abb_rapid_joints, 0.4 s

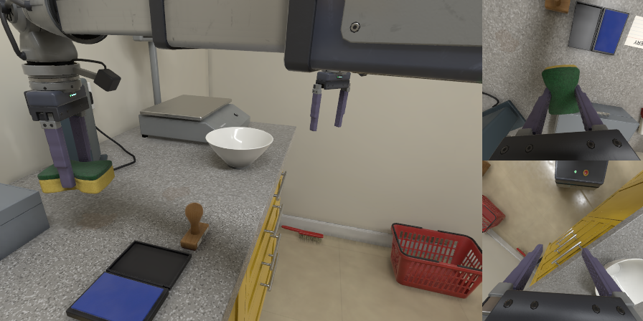R joints -4 85 119 0 -90 4, 653 -127 130, 0 0 -100, 0 100 0, 80. L joints 28 99 139 0 -90 33, 614 469 129, 0 0 -100, -87 49 0, 45. Torso joints 789. Camera 123 433 341, 80 -45 -40, -48 -88 2
T_ROB_R: MoveAbsJ [-4.0,85.0,119.3,0.0,-90.1,4.0], vmax, fine, tool0;
T_ROB_R: g_MoveTo 80.0;
T_ROB_L: MoveAbsJ [27.9,99.4,138.9,0.0,-90.1,32.8], vmax, fine, tool0;
T_ROB_L: g_MoveTo 45.2;
Set_torso [788.6];

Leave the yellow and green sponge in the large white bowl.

T_ROB_L: MoveAbsJ [21.4,97.6,136.4,0.0,-90.1,39.3], vmax, fine, tool0;
T_ROB_L: g_MoveTo 43.0;
